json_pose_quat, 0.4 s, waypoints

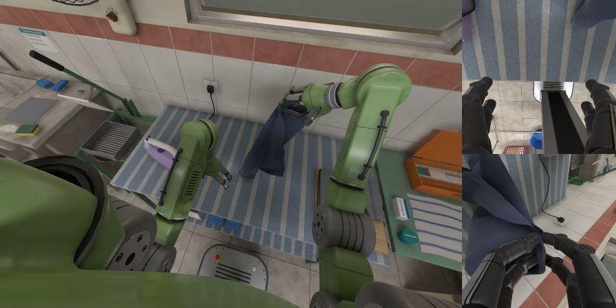R 584 -36 1244, 43 59 -68, 6 73 68, 0, tips 18 -5 146, 18 10 145, -18 9 148, -18 -8 147. L 349 172 1041, 0 0 -100, 0 -100 0, 126, tips 18 74 147, 18 -74 147, -18 -74 147, -18 74 147. Base. Camera 101 19 1631, 53 15 -83, 27 -96 0
{"right": {"position": [0.584, -0.036, 1.244], "rotation": [0.197, 0.110, 0.909, 0.350], "gripper": 0.000, "thumb": [0.018, -0.005, 0.146], "index": [0.018, 0.010, 0.145], "middle": [-0.018, 0.009, 0.148], "ring": [-0.018, -0.008, 0.147]}, "left": {"position": [0.349, 0.172, 1.041], "rotation": [0.000, 1.000, 0.001, -0.001], "gripper": 0.126, "thumb": [0.018, 0.074, 0.147], "index": [0.018, -0.074, 0.147], "middle": [-0.018, -0.074, 0.147], "ring": [-0.018, 0.074, 0.147]}, "base": [0.000, 0.000, 0.000]}

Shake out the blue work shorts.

{"right": {"position": [0.577, -0.030, 1.312], "rotation": [0.157, 0.238, 0.865, 0.413], "thumb": [0.018, 0.025, 0.126], "index": [0.018, -0.029, 0.118], "middle": [-0.018, -0.036, 0.113], "ring": [-0.018, 0.035, 0.114]}, "left": {"rotation": [0.000, 1.000, 0.000, -0.001]}}
